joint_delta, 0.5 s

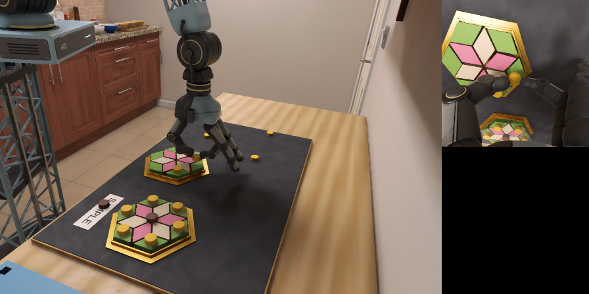R joints 30 45 2 113 -4 22 -10, 583 -286 61, 0 -1 -100, 97 -26 0, 15, tips 0 -21 158, 30 111 168, 0 17 160, -30 111 167. Torso joints 671. Camera 610 -1038 478, 4 89 -46, 100 -2 5

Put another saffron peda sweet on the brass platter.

R505518504496501485496498t500502499i500501500m500499500r500500500
